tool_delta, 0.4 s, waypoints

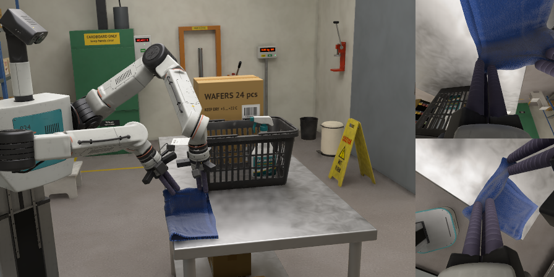R -135 563 1465, 48 85 23, 87 -49 -2, 10. L -32 567 1477, 7 97 22, -99 9 -8, 10. Camera 668, -1 25 97, 100 3 0

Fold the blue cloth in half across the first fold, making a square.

R478508484500508505495 L522497482500491502496
